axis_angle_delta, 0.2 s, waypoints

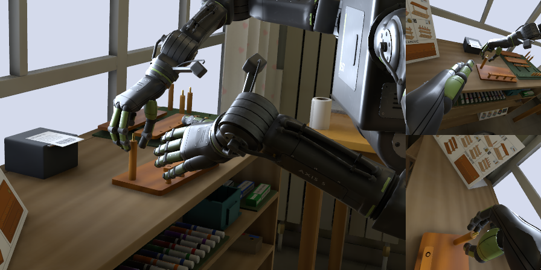R 510 -65 94, 4 2 -100, 80 60 4, 25, tips 15 27 124, 24 67 126, 6 67 125, -10 41 64, -22 40 57. L 337 202 157, -34 -75 -57, -93 37 7, 30, tips 56 -104 75, 26 -144 96, 5 -154 102, -17 -144 97, -39 -121 88. Base. Camera 372 1246 469, 0 -97 -26, -100 -1 6

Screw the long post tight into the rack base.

right position: 0.3 -0.1 0.2; rotation: 0.02 0.00 1.00 24.7; gripper: 2.6; thumb: -0.1 -0.1 0.0; index: 0.0 0.0 0.0; middle: 0.0 0.1 0.0; ring: 0.0 0.0 0.2; little: 0.0 0.0 0.2
left position: 0.0 0.0 0.0; rotation: 0.66 0.74 -0.07 0.8; gripper: 3.0; thumb: 0.1 0.1 0.1; index: 0.0 0.1 0.0; middle: 0.0 0.0 0.0; ring: 0.0 0.0 0.0; little: 0.0 -0.2 -0.2
base: 0.0 0.0 0.0
